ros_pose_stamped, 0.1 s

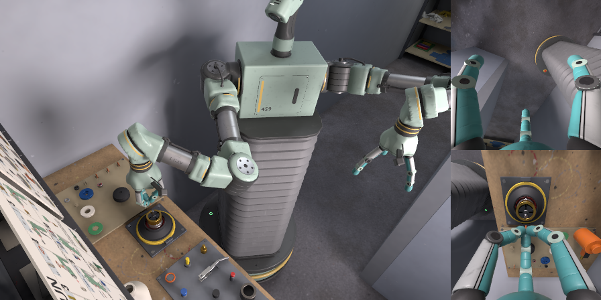R 362 -445 140, 0 0 -100, 13 -99 0, 1, tips 0 -9 147, 8 4 147, -7 4 146. L 404 240 261, 0 0 -100, 0 -100 0, 142, tips 0 82 147, 71 -41 147, -71 -41 147. Base. Camera 974 -329 929, -71 13 -69, 12 99 5
right_pose: {position: {x: 0.3620, y: -0.4450, z: 0.1399}, orientation: {x: 0.998, y: 0.067, z: -0.001, w: 0.001}}
right_gripper: {position: 0.0006}
right_thumb: {thumb_x: 0.0000, thumb_y: -0.0085, thumb_z: 0.1465}
right_index: {index_x: 0.0077, index_y: 0.0043, index_z: 0.1466}
right_middle: {middle_x: -0.0065, middle_y: 0.0038, middle_z: 0.1459}
left_pose: {position: {x: 0.4042, y: 0.2402, z: 0.2615}, orientation: {x: -1.000, y: -0.001, z: 0.001, w: 0.000}}
left_gripper: {position: 0.1421}
left_thumb: {thumb_x: 0.0000, thumb_y: 0.0820, thumb_z: 0.1466}
left_index: {index_x: 0.0711, index_y: -0.0410, index_z: 0.1465}
left_middle: {middle_x: -0.0711, middle_y: -0.0410, middle_z: 0.1465}
base: {forward: 0.0000, left: 0.0000, turn_left: 0.000}

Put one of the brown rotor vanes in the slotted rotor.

right_pose: {position: {x: 0.3614, y: -0.4450, z: 0.1338}, orientation: {x: 0.997, y: 0.067, z: 0.020, w: -0.012}}
right_gripper: {position: 0.0000}
right_thumb: {thumb_x: 0.0000, thumb_y: -0.0039, thumb_z: 0.1444}
right_index: {index_x: 0.0025, index_y: -0.0008, index_z: 0.1434}
right_middle: {middle_x: -0.0042, middle_y: 0.0025, middle_z: 0.1446}
left_pose: {position: {x: 0.4042, y: 0.2401, z: 0.2615}, orientation: {x: -1.000, y: -0.001, z: 0.000, w: 0.000}}
base: {forward: 0.0001, left: 0.0002, turn_left: 0.000}
